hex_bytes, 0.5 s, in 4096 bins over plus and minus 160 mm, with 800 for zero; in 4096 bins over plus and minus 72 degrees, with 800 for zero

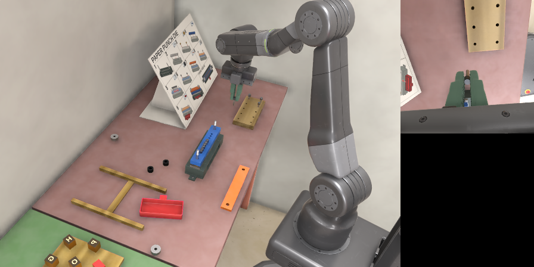R 179 777 1122, 0 100 0, 93 0 -37, 8. Base. Camera 908, 5 65 76, 100 -7 0

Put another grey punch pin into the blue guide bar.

28073A756800800800FFF800800800
